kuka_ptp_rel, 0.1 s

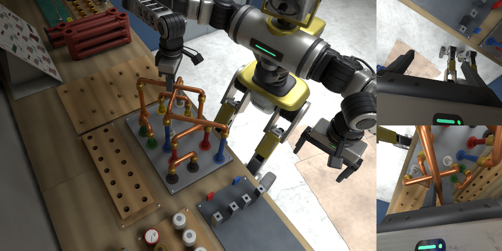R joints 102 52 -79 123 -77 99 -46, 359 -174 1009, 8 4 -100, 87 48 9, 15. L joints 111 75 -81 122 -69 111 -129, 320 310 1043, 0 0 -100, 0 -100 0, 110. Torso joints 352. Base. Camera 827 283 1682, -46 -37 -81, -66 75 4

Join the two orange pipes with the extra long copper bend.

R: PTP_REL {A1 -0.43, A2 0.06, A3 -0.23, A4 0.12, A5 -0.49, A6 -0.33, A7 -0.06}
R: GRIP(0.0)
L: PTP_REL {A1 -0.04, A2 -0.08, A3 -0.04, A4 -0.10, A5 -0.05, A6 -0.02, A7 -0.03}
